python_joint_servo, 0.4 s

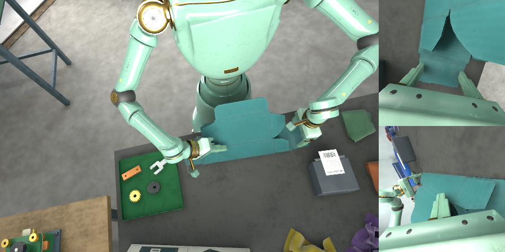R joints 39 42 -46 95 121 -72 44, 457 -110 59, -2 83 -55, -4 -55 -83, 0. L joints 62 45 -74 104 96 -95 -9, 449 187 16, -1 -13 -99, -100 7 0, 84. Torso joints 295. Base. Camera 737 -169 941, -42 -5 -91, 18 97 -14
right.servo_j([0.688, 0.736, -0.800, 1.666, 2.117, -1.264, 0.774])
right.gripper.move(0.000)
left.servo_j([1.084, 0.780, -1.290, 1.819, 1.679, -1.664, -0.156])
left.gripper.move(0.084)
torso.move(0.295)
base.move(0.000, 0.000, 0.000)

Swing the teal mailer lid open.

right.servo_j([0.662, 0.744, -0.788, 1.689, 2.071, -1.217, 0.769])
left.servo_j([1.059, 0.772, -1.290, 1.798, 1.649, -1.634, -0.180])
torso.move(0.294)
